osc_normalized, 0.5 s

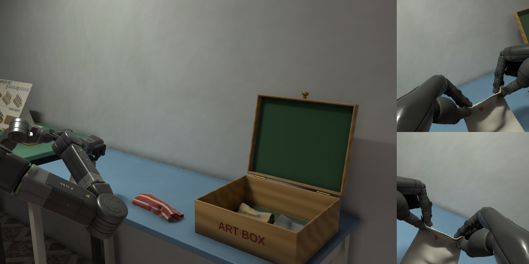R 502 -40 153, 40 44 -80, 88 6 47, 0, tips 14 40 125, 24 50 126, 2 50 126, -10 43 56, -22 42 51. L 502 55 153, 40 -43 -81, -88 7 -47, 0, tips 16 -39 126, 26 -48 125, 9 -51 127, -10 -43 56, -22 -42 51. Base. Camera -374 -1277 615, 74 62 -25, 64 -77 -1

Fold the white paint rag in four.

[0.130, -0.002, 0.211, -0.002, 0.285, 0.000, 1.00, 0.000, 0.000, 0.000, 0.000, 0.000, 0.000, 0.000, 0.000, 0.000, 0.000, 0.000, 0.000, 0.000, 0.000, 0.000, 0.134, -0.002, 0.208, -0.001, 0.282, -0.002, 1.00, 0.000, 0.000, 0.000, 0.000, 0.000, 0.000, 0.000, 0.000, 0.000, 0.000, 0.000, 0.000, 0.000, 0.000, 0.000, 0.000, 0.000, 0.000]
